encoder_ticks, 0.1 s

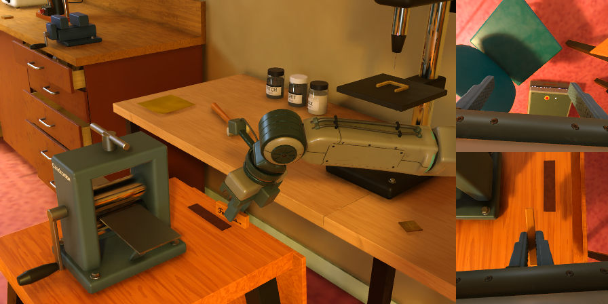R joints -5 46 109 23 -79 51, 501 -528 942, 39 -30 -87, -60 -80 0, 10. L joints 47 0 67 0 -114 0, 724 239 1031, 0 0 -100, 0 -100 0, 110. Torso joints 878. Camera 389 322 1453, 13 -90 -41, -99 -15 0
1988,2567,3285,2308,1153,2630,10,2585,2048,2808,2048,752,2048,110,878

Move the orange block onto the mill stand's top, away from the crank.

1966,2535,3237,2260,1191,2665,0,2585,2048,2806,2048,753,2048,110,878
